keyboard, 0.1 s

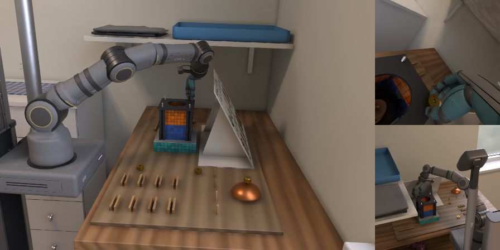R 25 349 1294, 0 100 0, -19 0 98, 18, tips 12 24 104, 21 54 105, 6 54 105. Base. Camera 1344, 1 34 94, 100 -3 0

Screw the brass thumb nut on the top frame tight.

> s1 e9 x15
